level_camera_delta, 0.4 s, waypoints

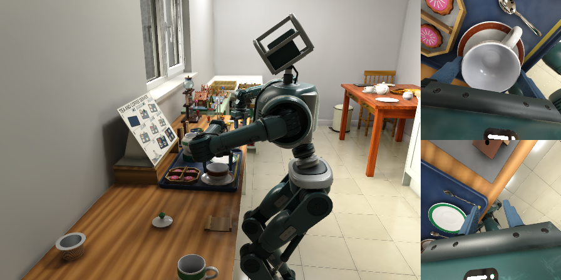R 166 538 1732, 0 100 0, 80 0 60, 49. L 24 603 1333, -1 100 1, 98 0 20, 110. Base. Camera 1411, -1 33 95, 100 2 0

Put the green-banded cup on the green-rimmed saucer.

R500499501 L500470500499499500500 B500500500
